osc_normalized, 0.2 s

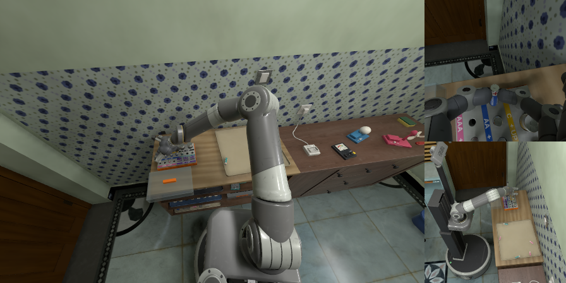R 477 532 926, 1 70 -72, 100 -1 0, 7, tips 0 -17 158, 30 110 168, 0 13 161, -30 110 168. Base. Camera 16 162 1652, 62 4 -78, 7 -100 0

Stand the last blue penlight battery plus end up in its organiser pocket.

[0.002, 0.004, -0.020, 0.057, -0.010, 0.001, 0.96, 0.000, -0.010, 0.000, 0.000, 0.016, -0.007, 0.000, 0.000, 0.000, 0.000, 0.019, -0.011, 0.000, 0.000, 0.000]
